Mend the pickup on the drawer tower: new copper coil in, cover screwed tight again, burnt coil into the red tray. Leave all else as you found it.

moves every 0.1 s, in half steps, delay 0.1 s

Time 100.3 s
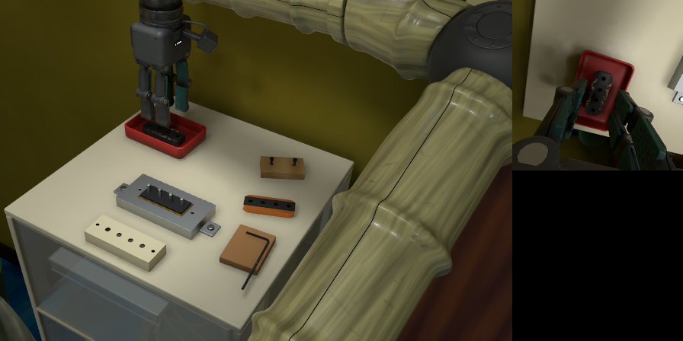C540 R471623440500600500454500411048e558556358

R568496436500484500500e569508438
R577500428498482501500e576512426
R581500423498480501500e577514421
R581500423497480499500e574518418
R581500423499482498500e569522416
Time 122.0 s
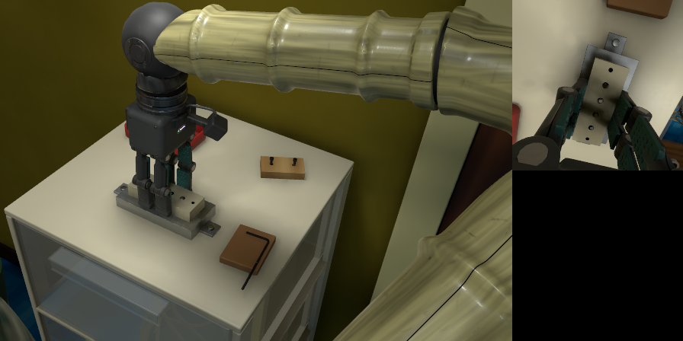C540 R476631397500600500454500411037e576551334

hold
hold
hold
hold
R500500500500500500521
hold
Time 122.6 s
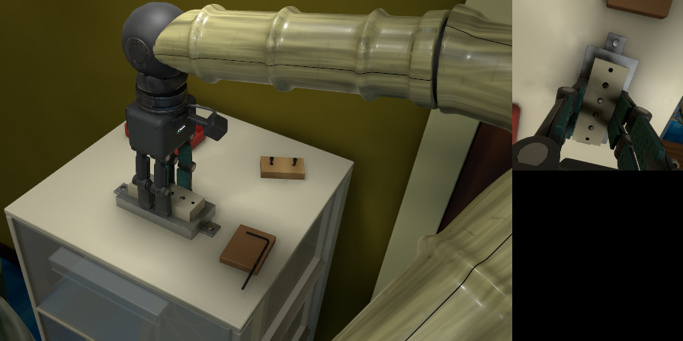C540 R476631397500600500453500411038e576551333

hold
hold
R500496500
R500480500
R500464500500498500461
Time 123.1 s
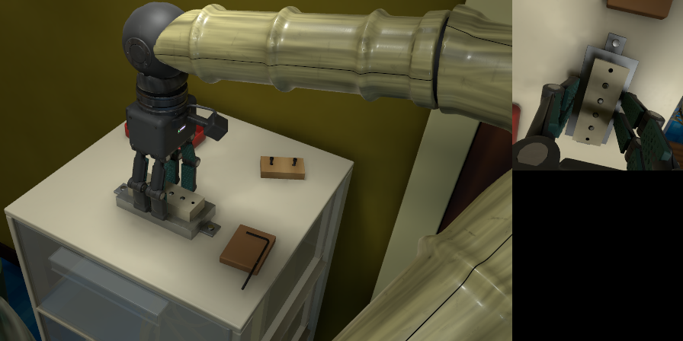C540 R476631397500600500453500411058e576550332

R506462505500490500500
R515470511500480500500
R534484521499464503500e528534495
R548496530501448504500e541554496
R559502537502434506500e544562497
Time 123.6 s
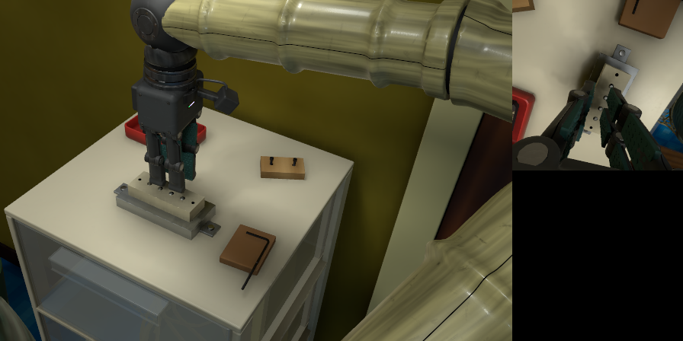C540 R481623400499600500472500404019e581555330

R564502541500426507500e543564495
R565500542499424506500e536562500
R564502541499424506500e528558502
R564500541499424506500e524552503
R563500539498426504500e517546508
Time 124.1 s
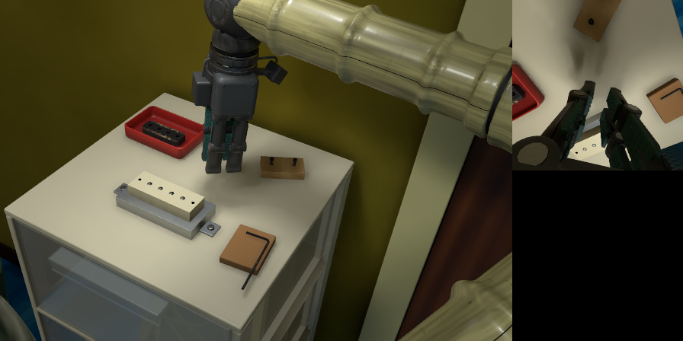C540 R499623411493600496540499408019e590571330

R553502534498438504500e511536509
R541504528499452503500e507526507
R527508518500468500500e505520507
R516516509500480500500
hold
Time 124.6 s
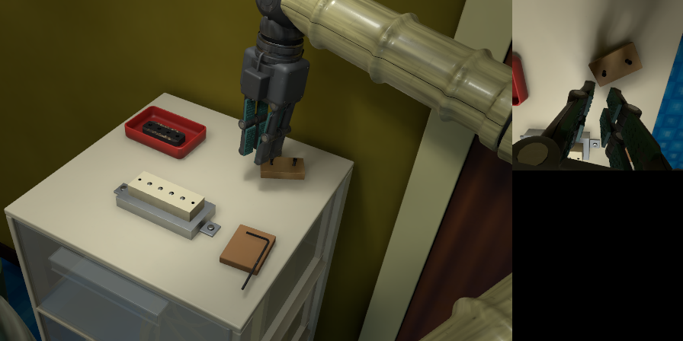C540 R510624418493599492575500434019e592577331

R501504502
hold
hold
hold
R502506503500500500497
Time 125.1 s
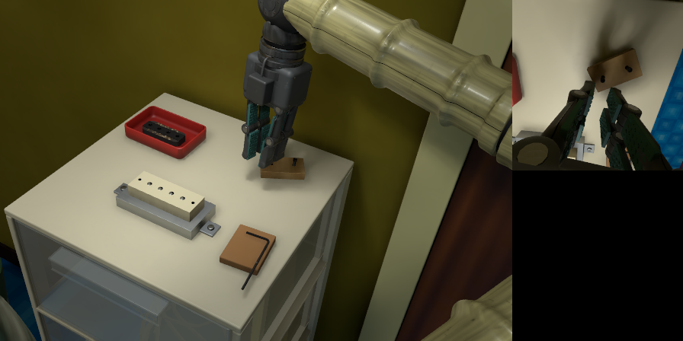C540 R511626419493599492578500437019e592579332

R505514507
R503522505
R501520502
R500512500
hold
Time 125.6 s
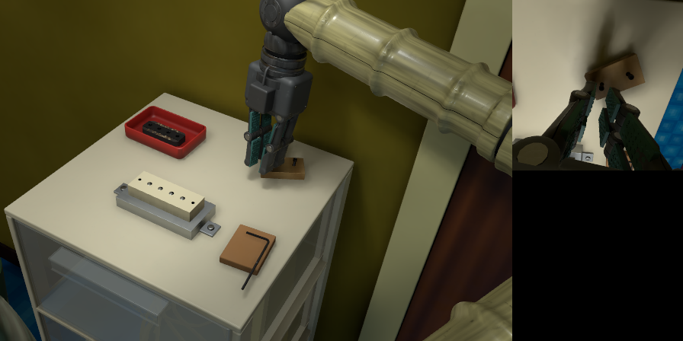C540 R512630420493599492578500437016e593580332

hold
R497500499500500500484
hold
hold
hold
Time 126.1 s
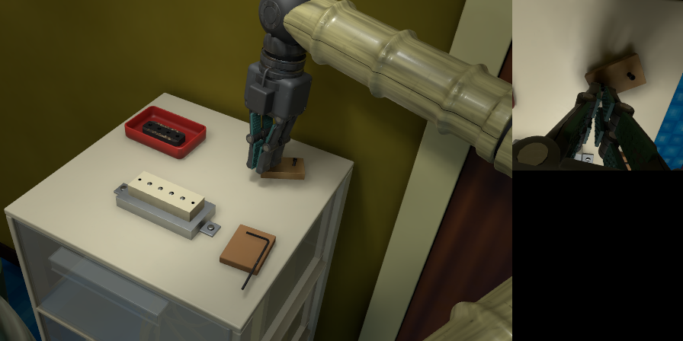C540 R512630420493599492578500437005e593580332

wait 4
R500482500
R500464500
R497448499e493482500
R494448499499496498500e492484503
R487458495499488498500
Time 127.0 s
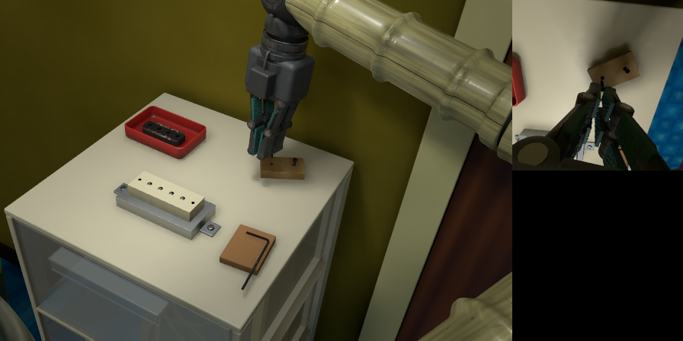C540 R511621419493599491578500438005e591577332

R474472486500476500500
R457488476500464500500
R445498470498452501500e487502523
R434500463498442501500e484506530
R427500460500436500500e479502534
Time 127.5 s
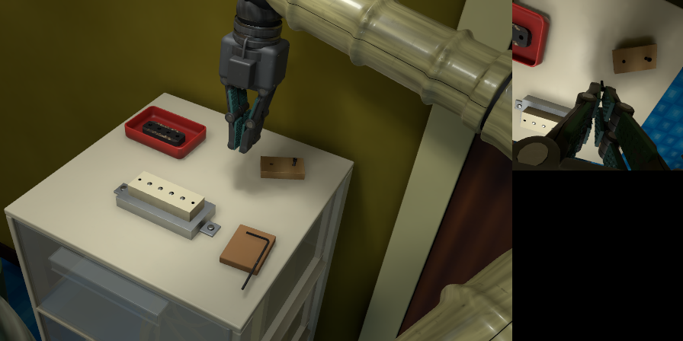C540 R499617413497599489596500471005e588575337

R424500460500436500500e476504539
R423500458498434501500e474504540
R423500458498434501500e471502542
R426500459498436501500e469502543
R431500463498440501500e471506542
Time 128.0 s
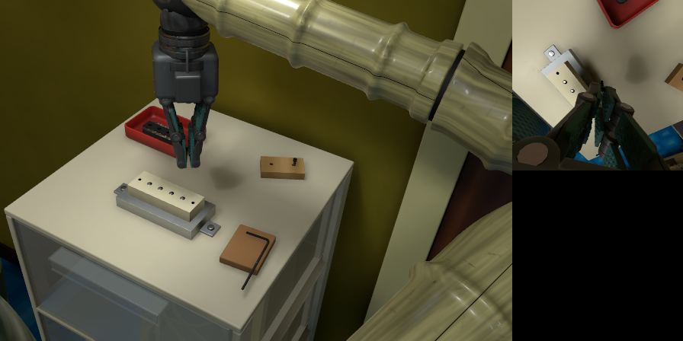C540 R479617402504599490595499531005e580575348

R441500467499448503500
R458502478501464502500
R475502485500478500500
R488502493498490501500
hold
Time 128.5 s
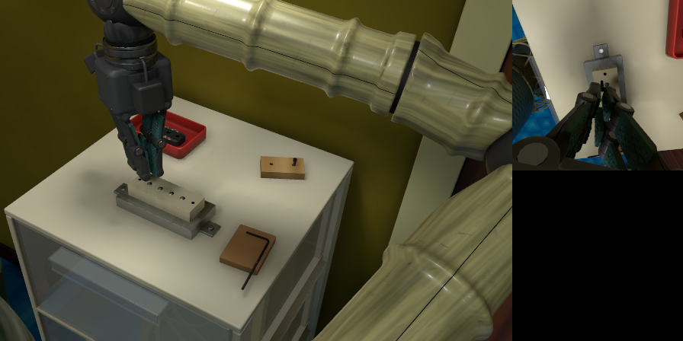C540 R469618396506599491581500558005e575576354

R500500500500500500500
hold
hold
R501502504
R501506509
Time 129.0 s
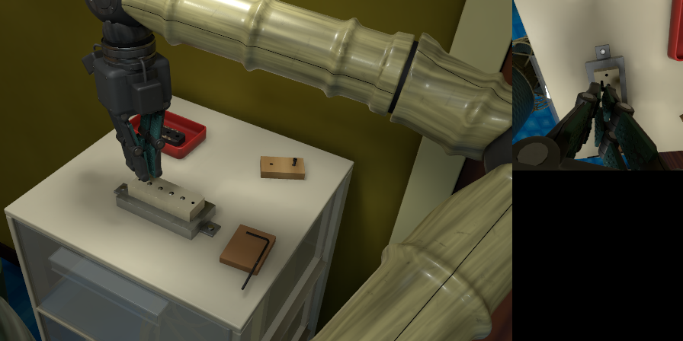C540 R469618396506599491581500559005e575576354

R501508512
R500508507503500501500
R499508503
R500510500
R500512500
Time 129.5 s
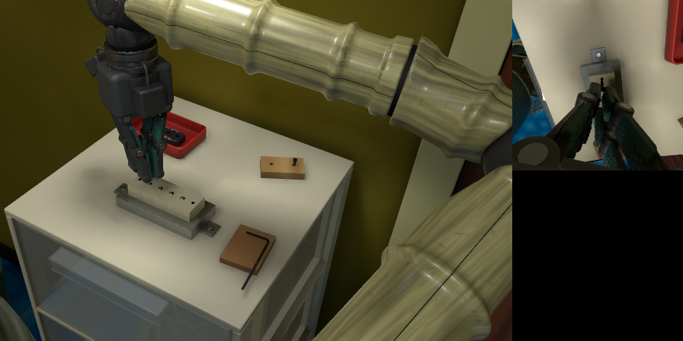C540 R470620398506600492581499558005e575577354

R500512500e501512504
R497510499
R500500500
hold
hold
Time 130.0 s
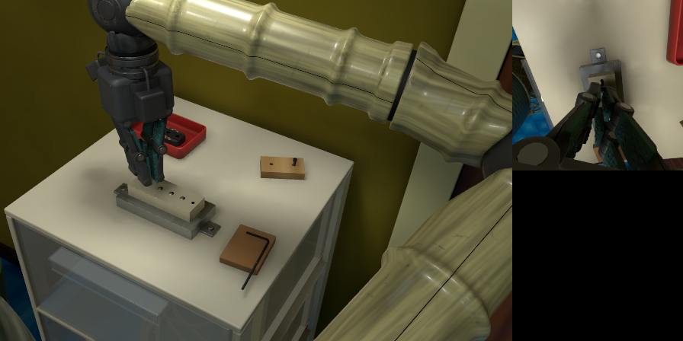C540 R470621398506600492581500558005e576578354

hold
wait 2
R498498501
R498496501
R498494501
hold
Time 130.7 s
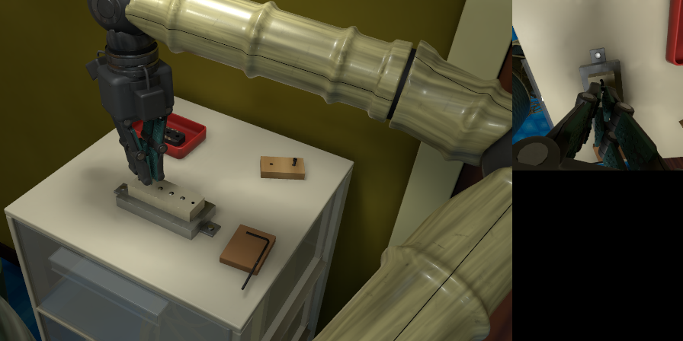C540 R470621398506600492581499558005e575577354

R497500499
R497506499
R499510498
R500512500
R500510500
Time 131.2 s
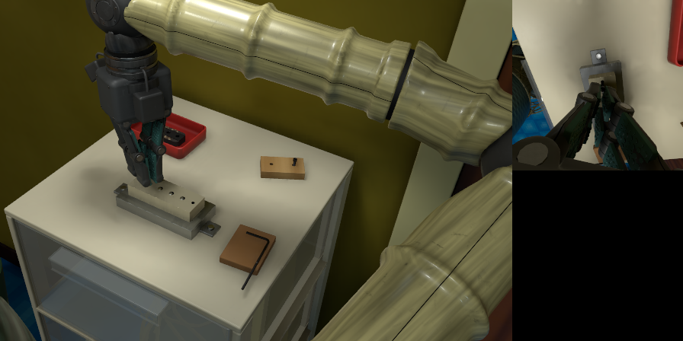C540 R469622398506600492581499558005e575578355

R497510499
R497512499
R497512499
R500512500
R499512498
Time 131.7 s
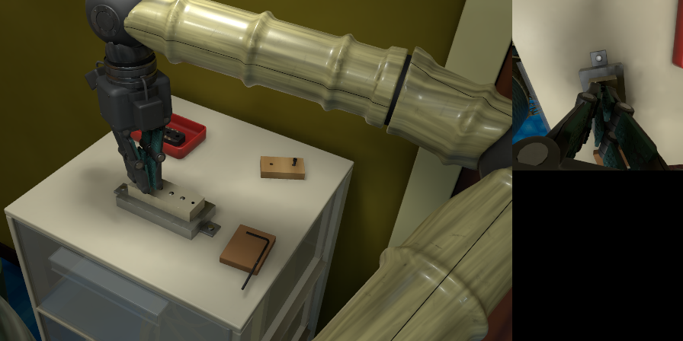C540 R469626398506600492581499558005e575579355

R499510498
hold
R500500500
hold
hold
hold
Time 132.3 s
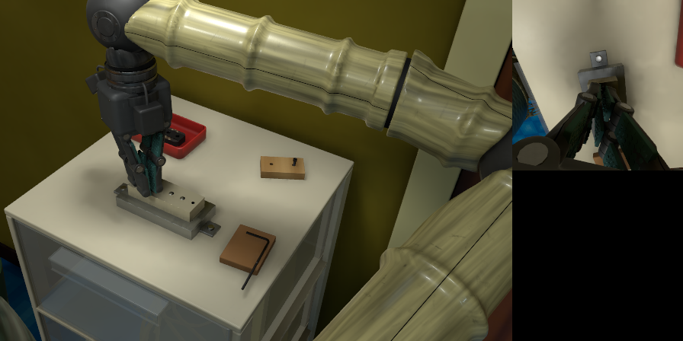C540 R469626398506600493581499559005e576579355

hold
hold
R498502497506500505500
R497504495515508511500
R490504492513542508500e517494479
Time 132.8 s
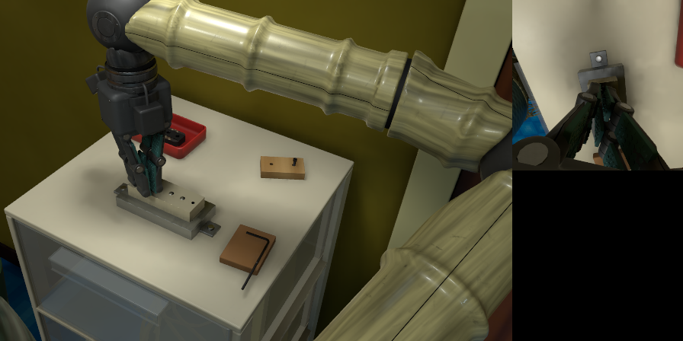C540 R469627398503600496582499558005e578580352

R484502491504580502500e497468488
R478500493499600498500e484450491
R478500496500604500500e480448492
R478500500500606500500e478448493
R478500503500608500500e475446493
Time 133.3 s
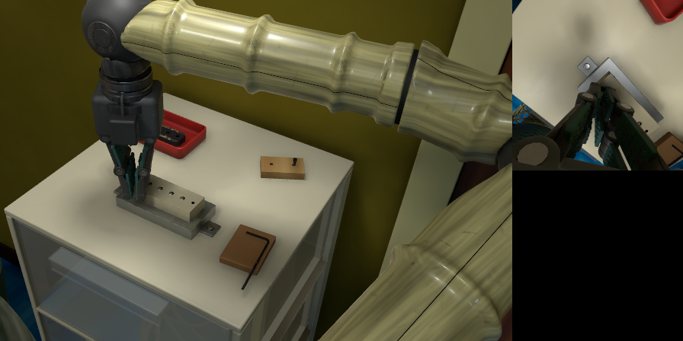C540 R465627397501600500599499483005e575568350

R478500507500608500500e474444491
R481500511500610500500e472444490
R486500515500612500500e470444489
R489500515502610499500e470442484
R492500517502612499500e467440484
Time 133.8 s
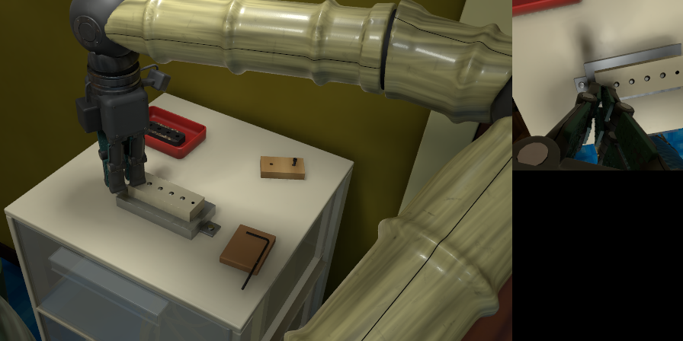C540 R461627400500600499538499407005e567553347

R496500519502616499500e466440479
R501500519502618499500e465440478
R505500518502616499500e465440473
R510500515502618499500e462438470
R513500513501620497500e460436467
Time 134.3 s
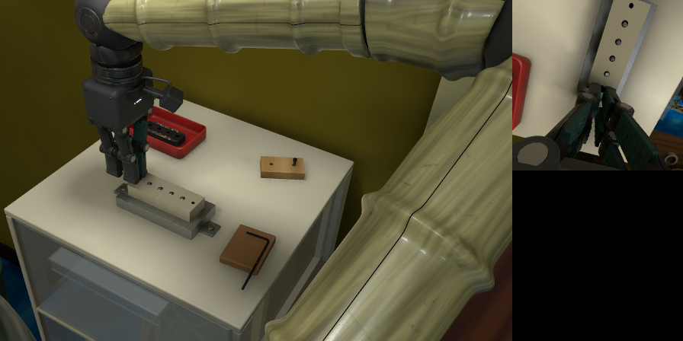C540 R461627405500600499446499416005e560541343

R517498510501620497500e458436463
R518498505501618497500e453436460
R520498501499618498500e449434457
R519498496499616498500e445434455
R519498492499616498500e437434454
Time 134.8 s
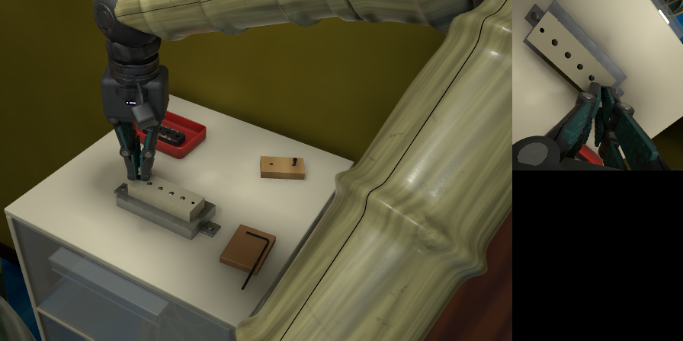C540 R467627407500600499402500520005e546521330

R515498487499618498500e428434452
R513498484501618497500e421436452
R509496482498616497500e412438453
R505496482499604498500e413448458
R502496489499564498500
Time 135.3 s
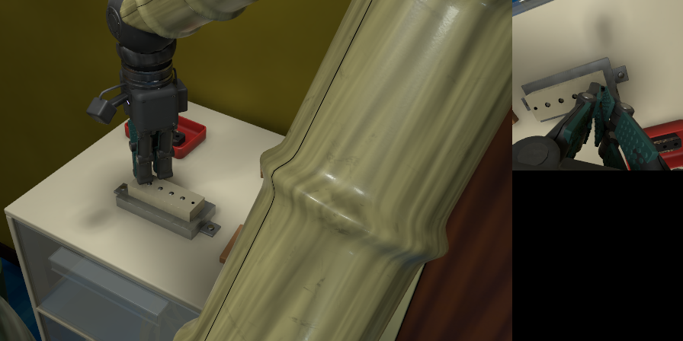C540 R471628403500600499472501596005e526505318

hold
hold
R500496500500500500510
R500496500501500502507
R498496501501492502500
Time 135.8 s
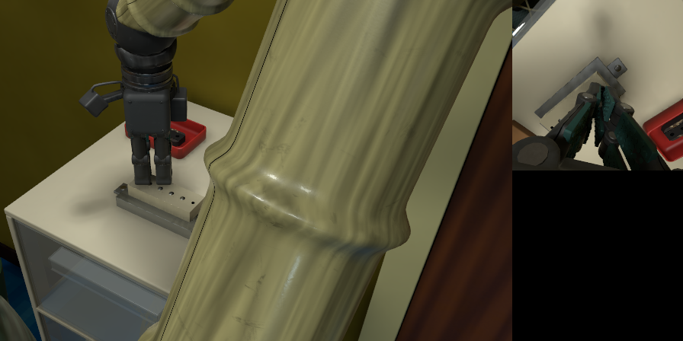C540 R471627402501600499491501600010e523504316

R493500505500450500500e542524519
R485502510500406500500e573546540
R485504513498388501500e586558548
R488502511498384501500e583562550
R487502509498384501500e575564546
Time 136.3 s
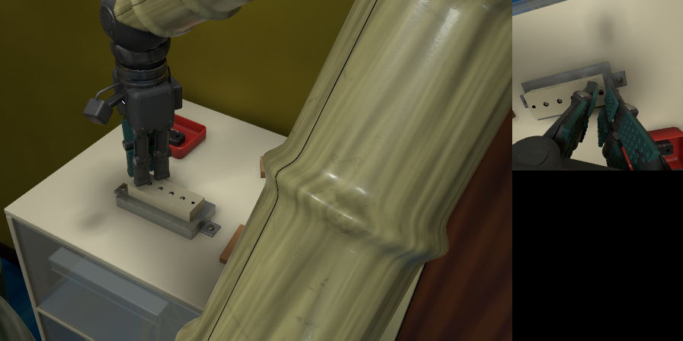C540 R468627404500600499430501572013e540515325

R485500506501382502500e568566546
R483502504501382502500e561566543
R486500500498384501500e553564542
R485502496498384501500e547564540
R485502493500384500500e544562536
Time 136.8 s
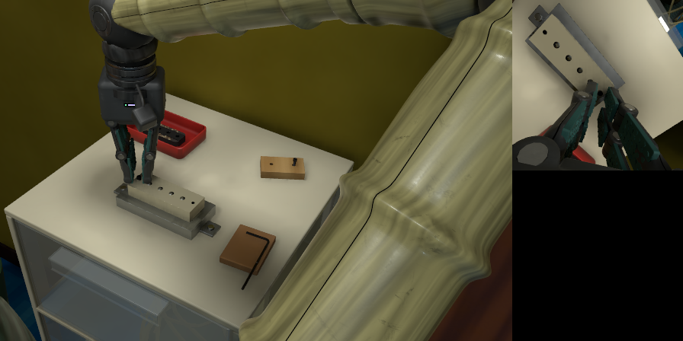C540 R465627405501600499404500471013e555532337

R486502490501384502500e540562533
R489500488498384501500e538562530
R493502486498382501500e535562530
R495502486498382501500e533562526
R497500485499386503500e532560522
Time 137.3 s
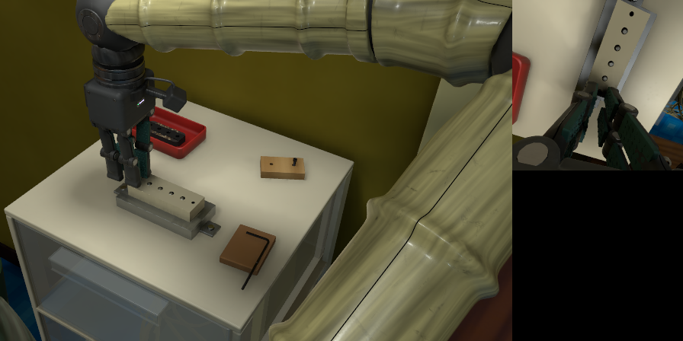C540 R462627402501600499482500402013e565549345

R500502486499388503500e531560520
R505502487498390501500e527556518
R507502488500390500500e526556516
R508502490500390500500e525556515
R512500492498390501500e525556515
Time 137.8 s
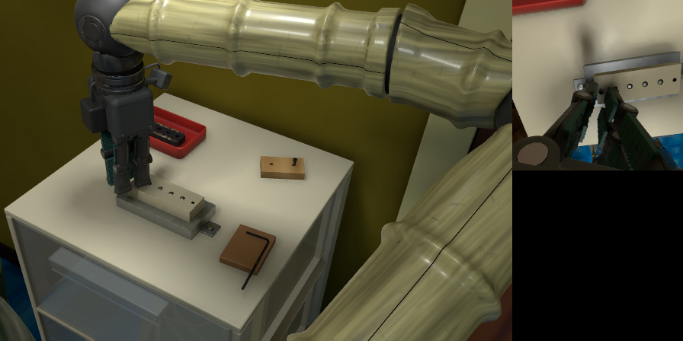C540 R463627399501600500575500434013e573564349

R514502495498392501500e523556513
R513502498498394501500e521556513
R512502499498394501500e515552511
R511504505498394501500e513552513
R509504506498406501487e511546512
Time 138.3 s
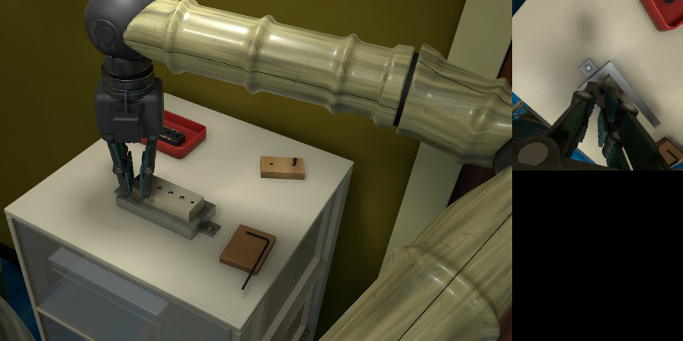C540 R466627398500600499598500518013e577576352

R505504504500446500500e506528508
R501504502500482500500
hold
R493504497498514501500
R489504495500554500500
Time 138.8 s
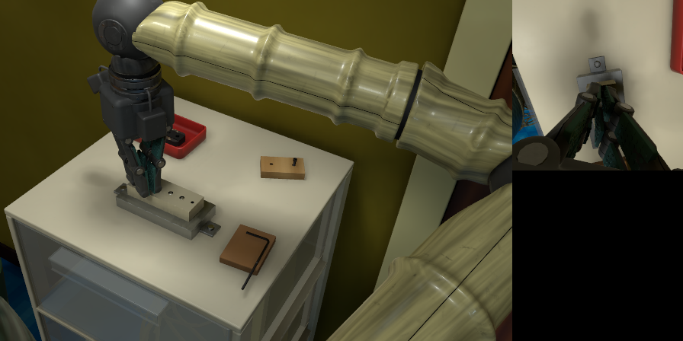C540 R468627399501600500582500558005e578581353

R484504494500590500500e489458491
R482504495500604500500e486454490
R483504500498608501500e482450491
R482504502500610500500e480450492
R483504504499610498500e479448490
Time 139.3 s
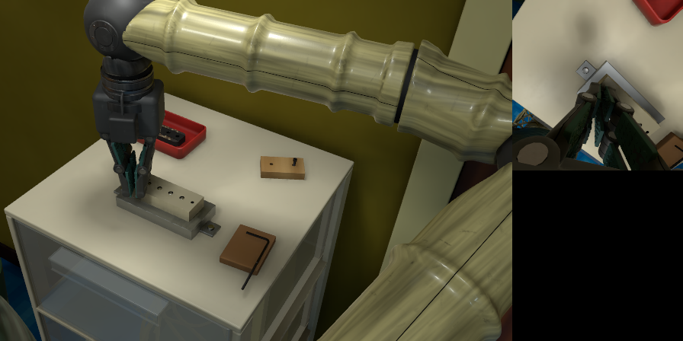C540 R465627398501600500598499479005e575569350

R486504507500610500500e476448490
R487502509500612500500e477446487
R491502511500614500500e474446486
R493504512500614500500e472442483
R496504512499614498500e470440482
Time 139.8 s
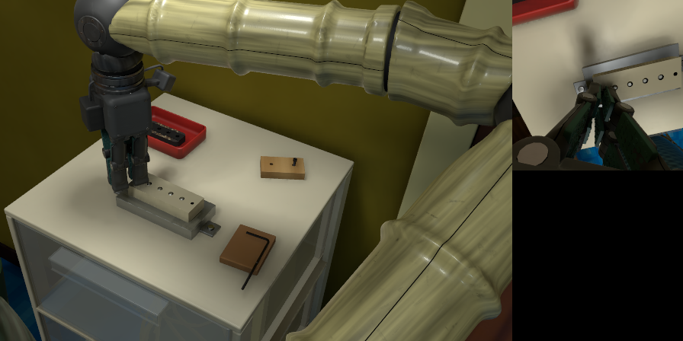C540 R462627400500600500542500409005e569557348

R500504514499616498500e468440478
R503504512499620498500e466440475
R506504513499620498500e466440472
R510502510499618498500e462438470
R512502507499620498500e460436467
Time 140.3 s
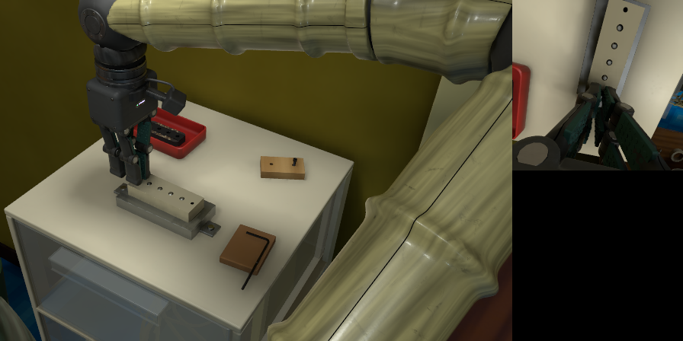C540 R463627405500600499433499426005e559538340

R514502503501622497500e456434464
R514502500499620498500e451434463
R515502497499620498500e444434461
R514502493499620498500e440434459
R513502491499620498500e432434457
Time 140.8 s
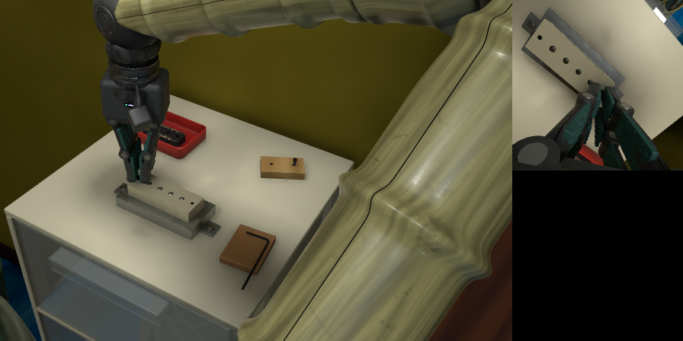C540 R467627406500600500403500525005e547521329

R511502488499620498500e423434455
R507500485499620498500e413434455
R506500484499620498500e406436455
R503500486499598498500e420452465
R500500493499552498500e453476481
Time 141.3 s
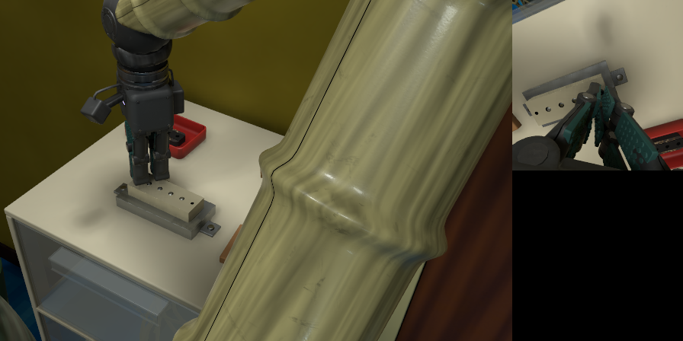C540 R470628403500600500476500597005e526506318

R498500497500516500500
hold
hold
R497500499498500501510
R498498501498492501507
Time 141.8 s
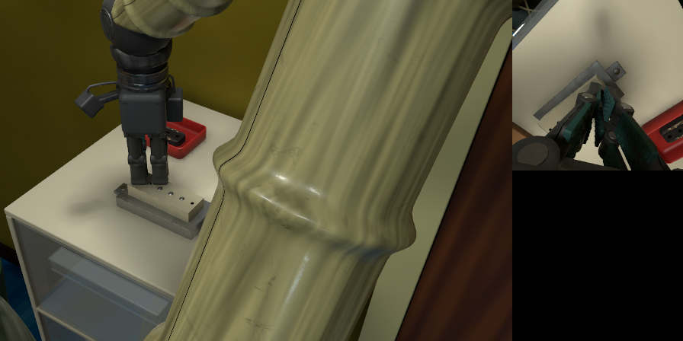C540 R470628402501600500490500599005e524505318

R496498505500452500500
R493500512500410500500e575544536
R493502515499388503500e593562548
R492502513499384503500e585566546
R487500509500382500500e572566545
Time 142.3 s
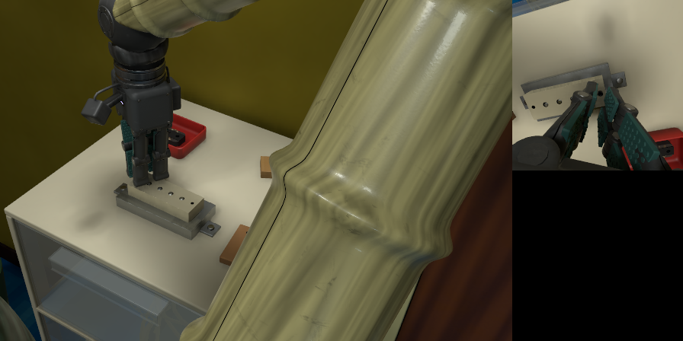C540 R468627405500600499430501572013e541516326

R485502506500382500500e565566545
R486502505498384501500e559566544
R486502500498384501500e551564543
R485502496498382501500e546564539
R485502493499382503500e541562535
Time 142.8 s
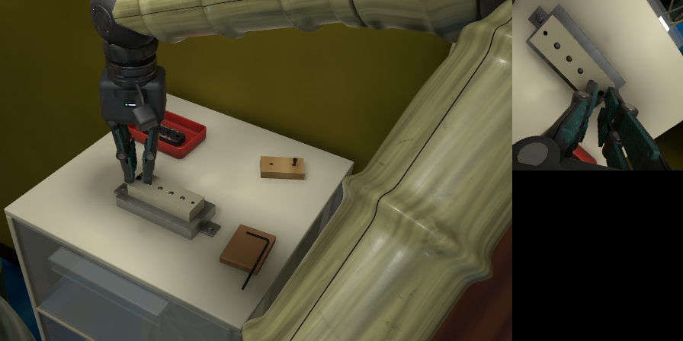C540 R465627406501600499404500472013e556534337

R486502490499382503500e540562533
R489502488501384502500e536562531
R493502486500384500500e534562528
R495502486498384501500e531560525
R497502485498386501500e530560523
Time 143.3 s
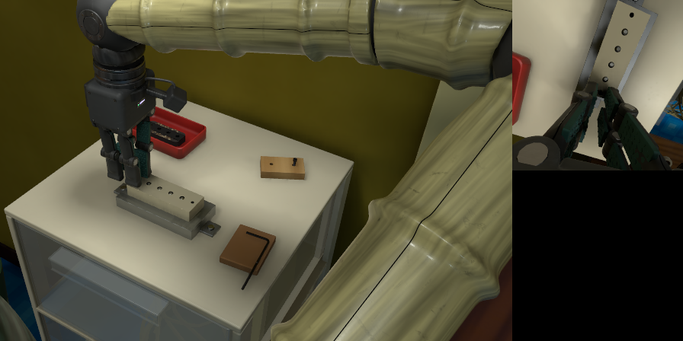C540 R462627402501600500482500402013e566550345

R501502484498388501500e531558520
R504502485498388501500e529556517
R507502488499388503500e526558516
R509502492499390503500e525558515
R512502492498394501500e521554513
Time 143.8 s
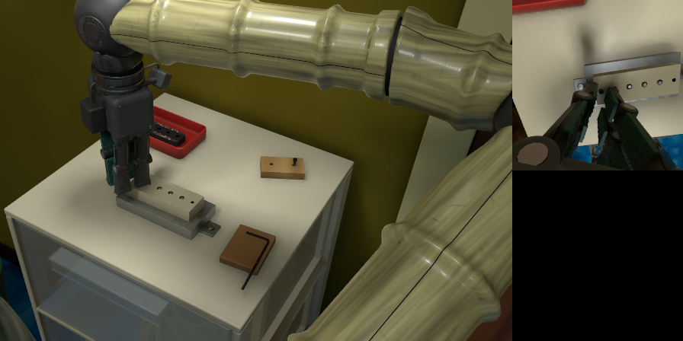C540 R463627399500600500576500435013e573565350

R511502495500394500500e518552512
R512504499500392500500e519556514
R513504501498394501500e516554513
R512504504498394501500e513554513
R511506505498406501487e510544510
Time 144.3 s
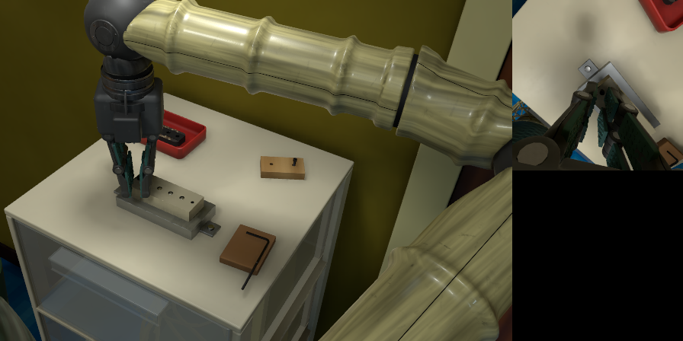C540 R467627398501600500596500527013e578579353

R505506504498444501500e506530508
hold
hold
R494504499500514500500
R489504498500552500500e492474496
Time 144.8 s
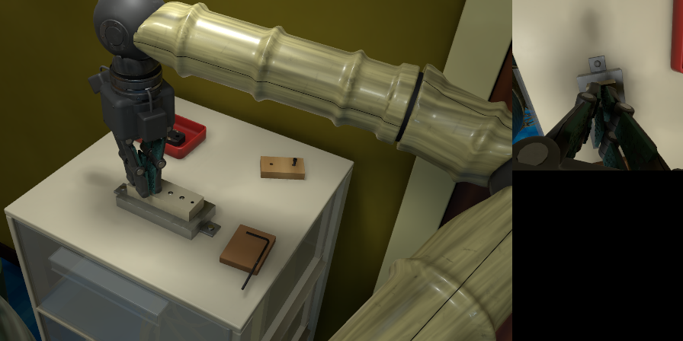C540 R468627399500600500582500557006e579582353

R485504496499588498500e488460493
R482504498499606498500e485452493
R483504500500610500500e483448490
R483504504500608500500e482450491
R485504506500608500500e479448490
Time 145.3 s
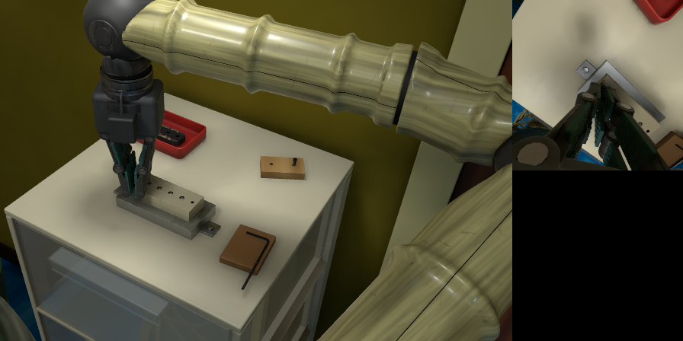C540 R465627398501600500599499488006e576572351

R487504509500612500500e478446489
R488504511500612500500e475446488
R492504513499612498500e474444486
R495504513499614498500e471444486
R497504514499618498500e470442481
